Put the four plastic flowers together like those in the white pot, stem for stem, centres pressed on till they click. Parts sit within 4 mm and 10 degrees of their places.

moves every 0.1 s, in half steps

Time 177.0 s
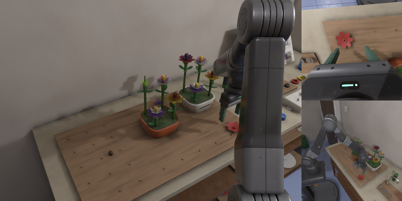C537 R587681456499600499415499447082e566554394

R548554501
R530540500
R516524500
R506510500
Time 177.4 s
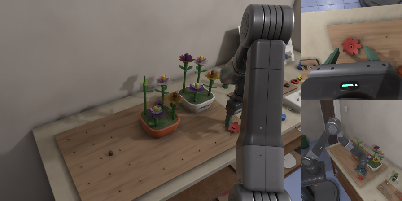C537 R593689456500600499415499447082e571559400

R500502498
hold
R498498498502500500500
hold
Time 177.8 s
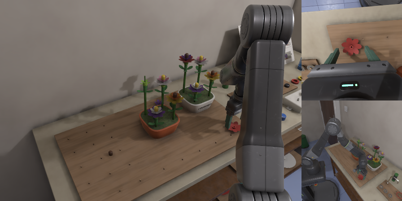C537 R593689456500600500415500447082e571559401

hold
hold
hold
R498498498
R496498498
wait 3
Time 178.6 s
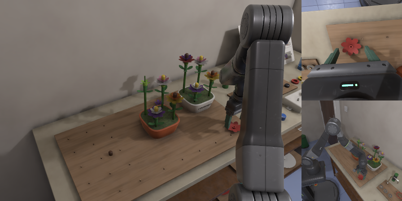C537 R592689456500600500415500447082e571559400

R500506498500498500500
R500516498
R500518498
R500516498500500500489
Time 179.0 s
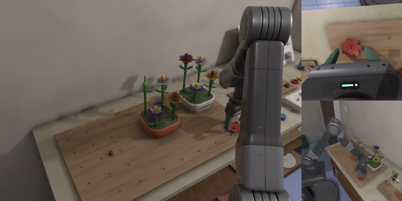C537 R593692456500600500415500447082e571561402

R500512498
R498506498
hold
hold
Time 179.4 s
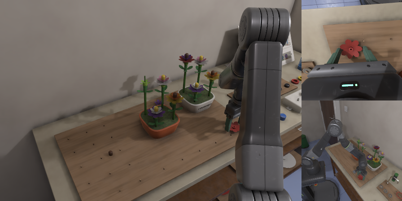C537 R592694456500600500415500447071e571562403

R500498498500500500496
hold
hold
hold
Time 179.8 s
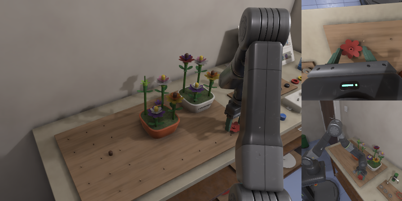C537 R593693456500600500415499447068e571562403

R498466498
R492432498
R478410498
R462404501
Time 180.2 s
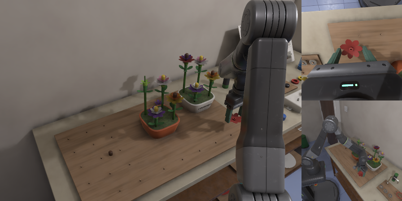C537 R589678456500600500415500447068e569555396

R448406503500502498500
R436412503
R428420503500502500500
R424424503
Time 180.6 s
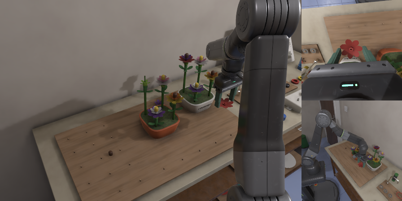C537 R577662457501600500415501448068e562548384

R418430503500502502500
R414434503
R410438503500502500500
R408442504500504500500
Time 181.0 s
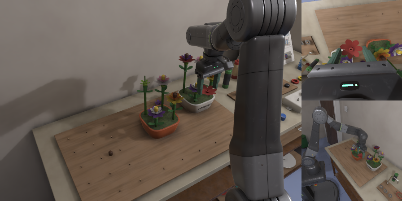C537 R555645459501600500414501449068e555544377

R408446506
R406450506500502502500
R404452504500502502500
R402456504
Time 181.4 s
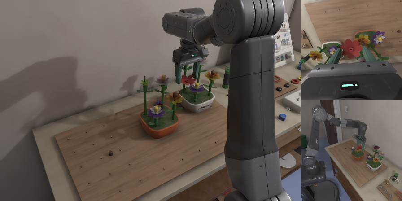C537 R534634460500600500413500451068e549543374

R400460504500502500500
R400462506
R398468506500502502500
R400474504500502502500
